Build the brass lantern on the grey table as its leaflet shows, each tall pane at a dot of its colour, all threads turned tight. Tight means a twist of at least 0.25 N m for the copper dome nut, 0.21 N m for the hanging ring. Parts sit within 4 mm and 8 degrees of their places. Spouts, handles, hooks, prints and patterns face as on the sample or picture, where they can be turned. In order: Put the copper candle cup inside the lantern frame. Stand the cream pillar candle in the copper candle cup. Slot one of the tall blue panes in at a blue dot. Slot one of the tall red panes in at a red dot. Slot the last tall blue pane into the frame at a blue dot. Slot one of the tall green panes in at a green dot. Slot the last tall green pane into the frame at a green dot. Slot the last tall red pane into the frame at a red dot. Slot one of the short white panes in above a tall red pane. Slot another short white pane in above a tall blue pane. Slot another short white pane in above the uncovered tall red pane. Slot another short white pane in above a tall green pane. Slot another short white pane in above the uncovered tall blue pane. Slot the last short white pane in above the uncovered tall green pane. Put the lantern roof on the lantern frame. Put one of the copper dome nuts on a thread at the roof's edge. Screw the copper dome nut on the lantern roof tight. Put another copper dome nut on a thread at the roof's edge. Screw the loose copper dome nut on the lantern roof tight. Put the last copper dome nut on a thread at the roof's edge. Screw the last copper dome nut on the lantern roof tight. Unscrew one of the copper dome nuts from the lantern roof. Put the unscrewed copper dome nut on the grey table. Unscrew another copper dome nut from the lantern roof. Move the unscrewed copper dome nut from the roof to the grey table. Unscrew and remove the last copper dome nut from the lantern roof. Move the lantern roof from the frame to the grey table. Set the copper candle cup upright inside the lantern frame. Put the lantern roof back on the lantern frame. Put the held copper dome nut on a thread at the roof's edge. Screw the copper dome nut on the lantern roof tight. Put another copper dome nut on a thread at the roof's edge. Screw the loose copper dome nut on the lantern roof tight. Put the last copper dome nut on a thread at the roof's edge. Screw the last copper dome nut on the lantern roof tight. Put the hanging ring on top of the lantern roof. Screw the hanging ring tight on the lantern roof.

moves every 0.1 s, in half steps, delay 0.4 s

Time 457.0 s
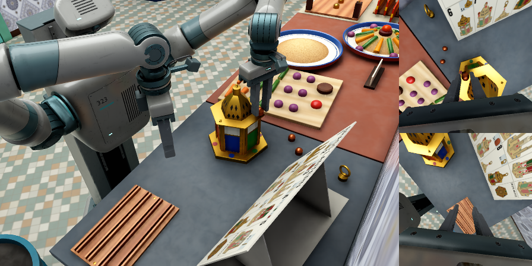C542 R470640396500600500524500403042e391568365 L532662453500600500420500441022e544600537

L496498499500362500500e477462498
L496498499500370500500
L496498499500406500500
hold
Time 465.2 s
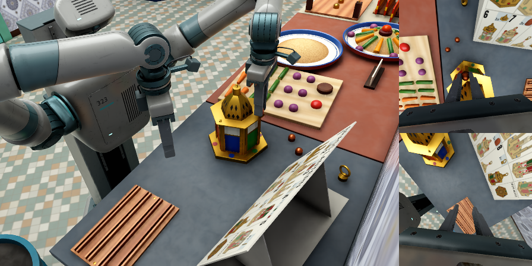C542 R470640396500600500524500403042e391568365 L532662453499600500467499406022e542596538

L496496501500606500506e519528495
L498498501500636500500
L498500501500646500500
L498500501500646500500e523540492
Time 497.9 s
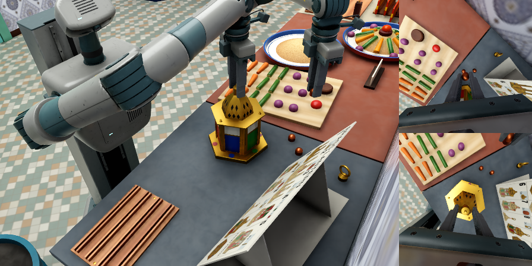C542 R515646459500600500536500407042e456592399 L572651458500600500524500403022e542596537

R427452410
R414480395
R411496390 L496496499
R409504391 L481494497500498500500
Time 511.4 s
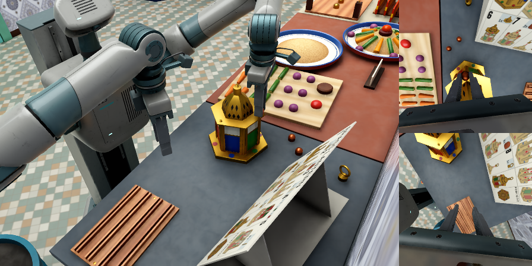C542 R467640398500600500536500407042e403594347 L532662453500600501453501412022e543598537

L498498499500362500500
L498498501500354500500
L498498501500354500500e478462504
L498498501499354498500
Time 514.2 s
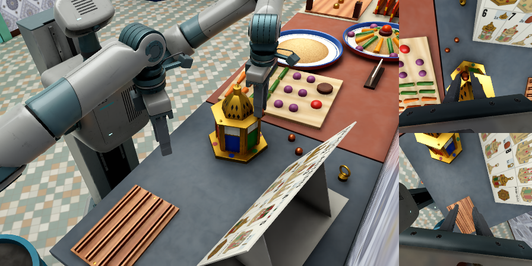C542 R467640398500600500536500407042e403594347 L532662453500600500463500407028e543598537

L498496501500540500488
L498498501500608500500e517528493
L500498500500638500500
L500498500500646500500
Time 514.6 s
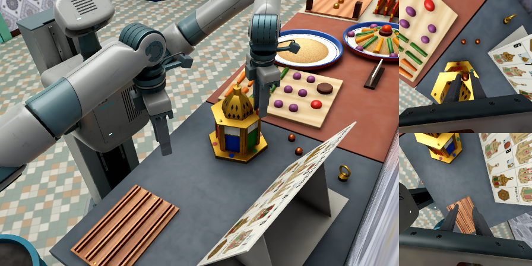C542 R467640398500600500536500407042e403594347 L532662453500600500535500407028e540592538

L500498500500648500500
L500498500500648500500e521536492
L500498500500632500500
L500498500500556500500
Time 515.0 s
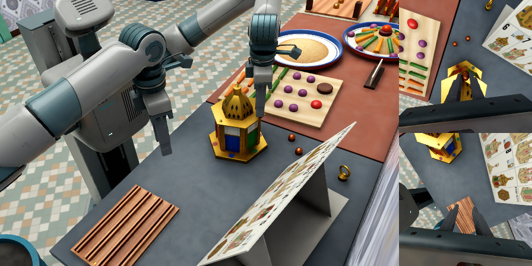C542 R467640398500600500536500407042e403594347 L532662453500600500473500404022e542596537

L498498499500466500510
L498498499500396500505e487474504
L498498501500364500500
L498498501499356498500
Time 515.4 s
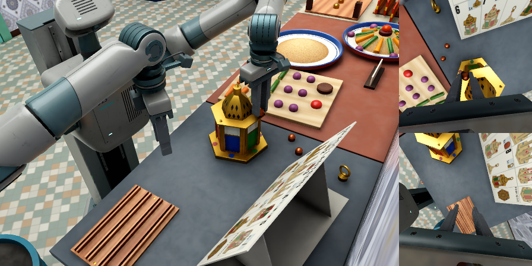C542 R467640398500600500536500407042e403594347 L532662453500600501418500443022e545601536

L498498501499354498500
L498498501499354498500e477460498
L498498501500368500500
L496496501500446500500
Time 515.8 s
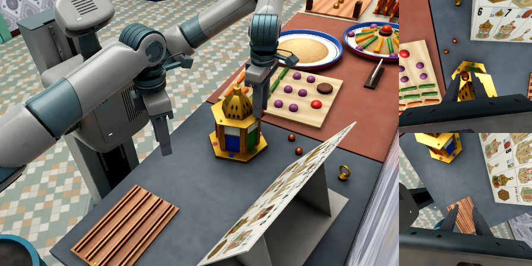C542 R467640398500600500536500407042e403594347 L532662453500600500457500410032e544598537

L498498501500536500488
L498498501500606500500e519530495
L498498501500636500500
L498498501500646500500
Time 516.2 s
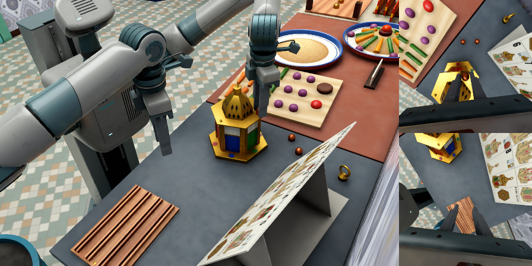C542 R467640398500600500536500407042e403594347 L532662453500600500534500406027e540592537

L498498501500648500500e521538492
L498498501500648500500
L498498501500632500500
L498498501500554500500
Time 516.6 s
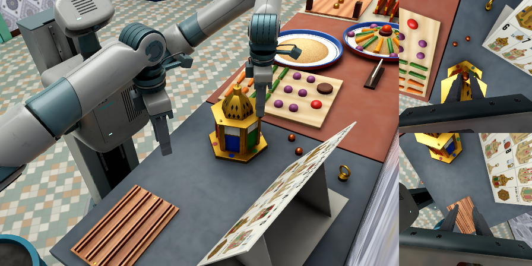C542 R467640398500600500536500407042e403594347 L532662453500600500483500401022e542595537

L498498501500464500510e495490497
L498498501500392500506
L498498501500364500500
L498498501500356500500e481464499
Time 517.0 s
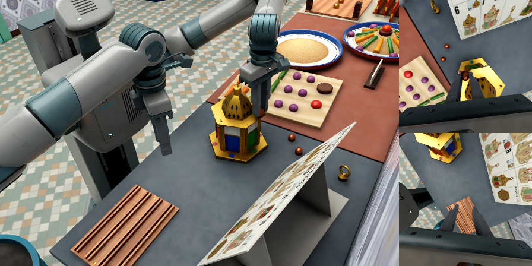C542 R467640398500600500536500407042e403594347 L532662453500600500417500444022e545601537

L498498501500354500500
L498498501500352500500
L498498501500368500500e479464498
L498498501500442500500
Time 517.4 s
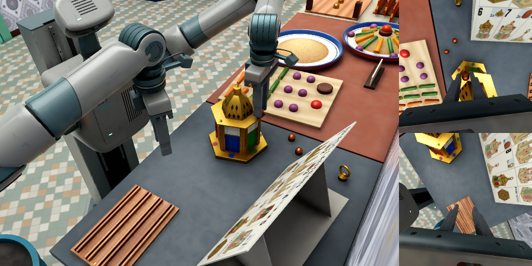C542 R467640398500600500536500407042e403594347 L532662453500600500457500410028e544599537

L498498501500530500488
L498498501500598500500
L498500501500628500500e521534492
L498500501500636500500
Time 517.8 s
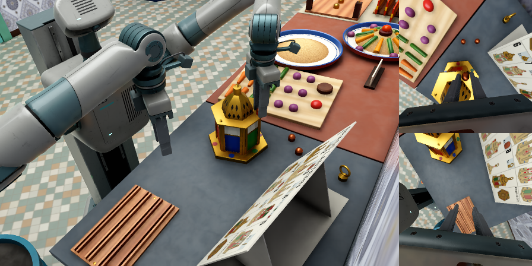C542 R467640398500600500536500407042e403594347 L532662453500600500535500406028e540593538

L498500501500638500500
L498500501500638500504
L498500501500630500500e517532493
L498498501500594500500
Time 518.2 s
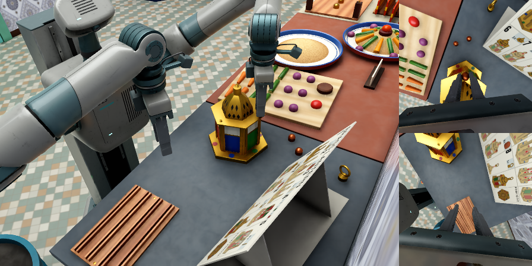C542 R467640398500600500536500407042e403594347 L532662453500600500487500401023e542595537

L498498501500552500500
hold
hold
hold
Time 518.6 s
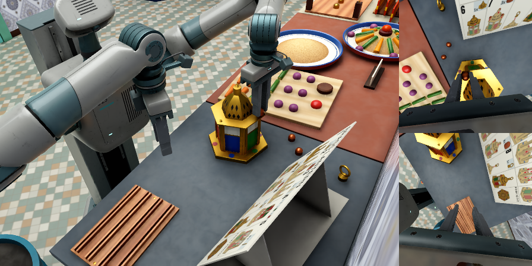C542 R467640398500600500536500407042e403594347 L532662453500600500422500437023e545601537

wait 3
L498498501500456500510
L498498501500414500505
L498498501500378500500e486472502
L496498501500368500500
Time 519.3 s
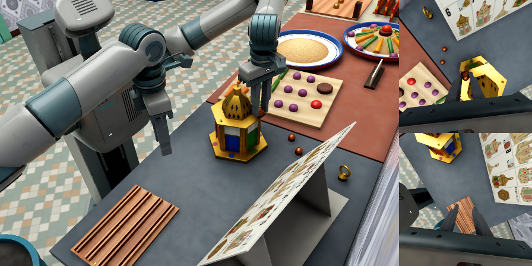C542 R467640398500600500536500407042e403594347 L532662453500600500414500449023e545602536

L496498501500364500500
L496498501499364498500e481464499
L498498501499362498500
L498498501502378499500
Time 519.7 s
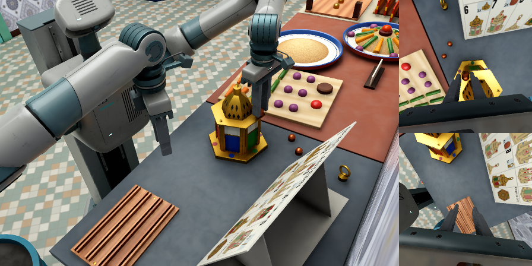C542 R467640398500600500536500407042e403594347 L532662453500600500438500421028e544600537

L498498501500452500500
L498498501500540500488e507510494
L498498501500608500500
L498500501500638500500
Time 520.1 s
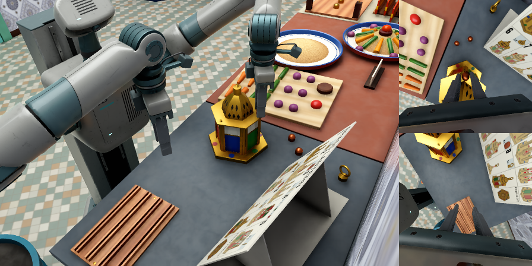C542 R467640398500600500536500407042e403594347 L532662453500600500511500401028e541594538

L498498501500646500500e521538494
L498498501500646500500
L498498501500646500500
L498498501500632500500e516532491
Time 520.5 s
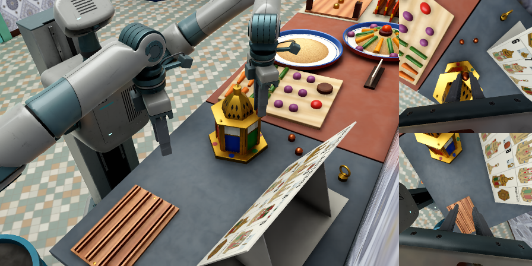C542 R467640398500600500536500407042e403594347 L532662453500600500513500401022e541594537

L498498501500554500500
L498498501500464500510
L498498501500394500505e487474499
L498498501500364500500
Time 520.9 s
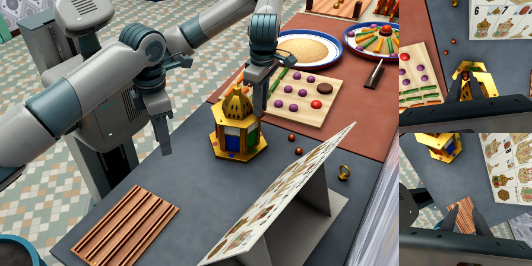C542 R467640398500600500536500407042e403594347 L532662453500600500436500424022e544600537

L498498501500356500500
L498498499500354500500e479462500
L498498501500352500500
L498498501500368500500
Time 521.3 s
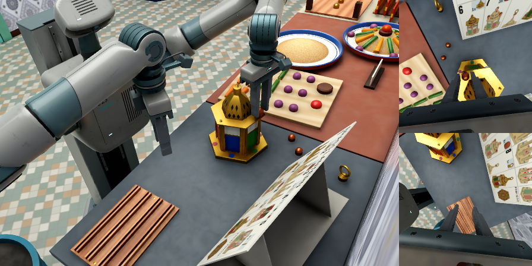C542 R467640398500600500536500407042e403594347 L532662453500600500440500420027e544599537

L496498501500446500500
L498498501500536500488
L498498501500606500500e519528493
L500500500500636500500
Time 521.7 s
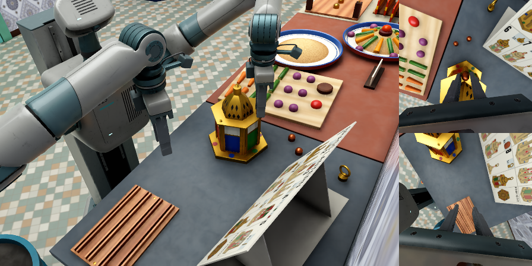C542 R467640398500600500536500407042e403594347 L532662453500600500508500400027e541594537

L500500500499646498500
L500500500499648498500e521536492
L500498500500648500500
L500498500500632500500
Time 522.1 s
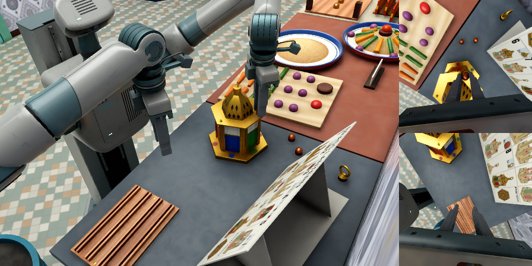C542 R467640398500600500536500407042e403594347 L532662453500600500513500401022e541594537

L500498500500556500500
L498498499500466500510e496492499
L498498499500396500505
L498498501500364500500
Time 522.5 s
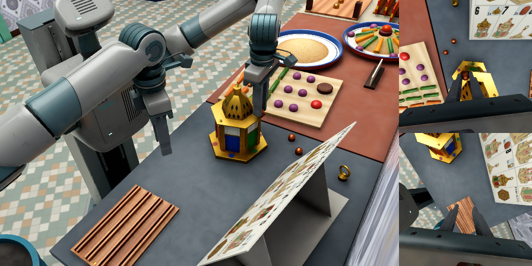C542 R467640398500600500536500407042e403594347 L532662453500600500436500423022e544600537

L498498501500356500500e480464502
L498498501499354498500
L498498501502354499500
L496498501502368499500
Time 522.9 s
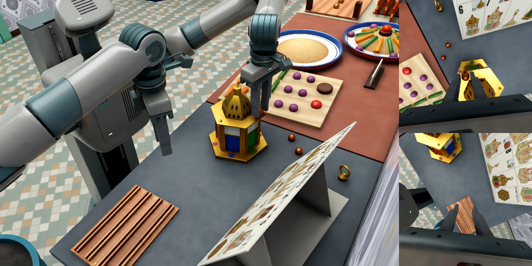C542 R467640398500600500536500407042e403594347 L532662453500600500432500427027e545600537

L498498501500442500500e491484498
L498498501499530498489
L498498501500598500500
L498498501500628500500
